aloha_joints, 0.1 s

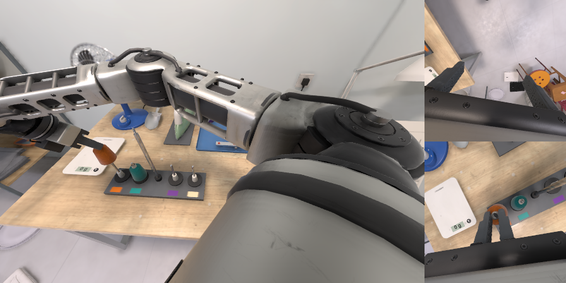R joints 93 2 -96 58 -106 101 124, 556 -69 208, 15 -41 -90, -94 -35 0, 13. L joints -18 128 30 93 126 -94 21, 400 366 396, 0 0 -100, 0 100 0, 110. Torso joints 445. Base. Head -51 45. Camera 91 -63 521, 44 -55 -71, -78 -63 0
[-0.322, 2.226, 0.526, 1.629, 2.195, -1.641, 0.360, 1.00, 1.622, 0.030, -1.679, 1.018, -1.843, 1.769, 2.166, 0.12, 0.445, 0.000, 0.000, 0.000, -0.889, 0.787]

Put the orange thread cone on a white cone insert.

[-0.323, 2.226, 0.526, 1.629, 2.195, -1.641, 0.359, 1.00, 1.609, 0.029, -1.685, 1.017, -1.850, 1.758, 2.171, 0.00, 0.445, 0.000, 0.000, 0.000, -0.889, 0.787]
